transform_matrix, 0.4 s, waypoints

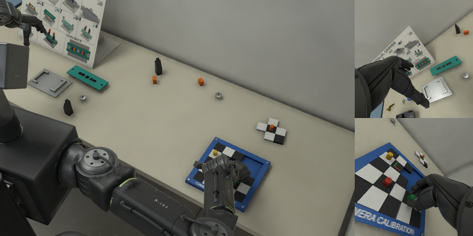R 348 -493 28, -2 -9 -100, 94 -33 2, 10, tips 13 28 104, 20 52 105, 5 51 105, -9 36 47, -18 35 42. L 497 274 257, 0 0 -100, -100 0 0, 81, tips 13 10 103, 18 -89 104, 3 -90 105, -11 -90 102, -24 -88 86. Base. Camera -346 -572 1110, 61 24 -75, 37 -93 0
right matrix: 0.330 0.944 -0.016 0.348 0.939 -0.330 -0.093 -0.493 -0.093 0.016 -0.996 0.028; gripper: 0.010; thumb: 0.013 0.028 0.104; index: 0.020 0.052 0.105; middle: 0.005 0.051 0.105; ring: -0.009 0.036 0.047; little: -0.018 0.035 0.042
left matrix: 0.000 -1.000 -0.002 0.497 -1.000 0.000 0.000 0.274 0.000 0.002 -1.000 0.257; gripper: 0.081; thumb: 0.013 0.010 0.103; index: 0.018 -0.089 0.104; middle: 0.003 -0.090 0.105; ring: -0.011 -0.090 0.102; little: -0.024 -0.088 0.086
base: 0.000 0.000 0.000

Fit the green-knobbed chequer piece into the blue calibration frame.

right matrix: 0.362 0.932 -0.015 0.373 0.929 -0.362 -0.081 -0.499 -0.081 0.015 -0.997 0.062; gripper: 0.020; thumb: 0.013 0.023 0.104; index: 0.020 0.055 0.105; middle: 0.005 0.055 0.105; ring: -0.009 0.034 0.052; little: -0.018 0.034 0.045
left matrix: 0.000 -1.000 -0.001 0.497 -1.000 0.000 0.000 0.274 0.000 0.001 -1.000 0.257
